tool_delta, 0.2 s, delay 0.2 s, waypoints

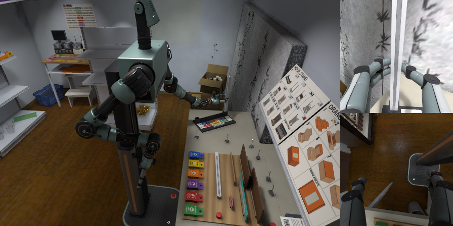R -182 916 793, -35 93 -8, 3 10 99, 126, tips 0 -75 146, 12 74 147, -12 74 147. L 435 891 1579, 92 -2 39, 39 0 -92, 16, tips 0 16 144, 12 -17 146, -12 -17 145. Base. Camera 1878, -2 55 84, 100 3 0

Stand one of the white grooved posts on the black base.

R500500500500499500500 L491500500500500500486t500475488i500523490m500521491 B500500500
